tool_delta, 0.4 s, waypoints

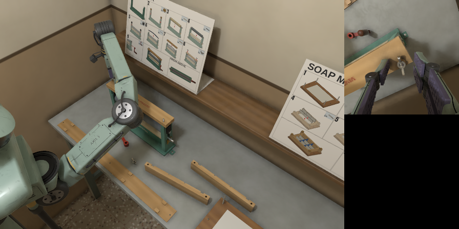R -274 871 996, 0 100 0, -31 0 95, 43. Base. Camera 1911, -1 75 66, 100 2 0

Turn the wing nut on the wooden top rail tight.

R500500500500500500457
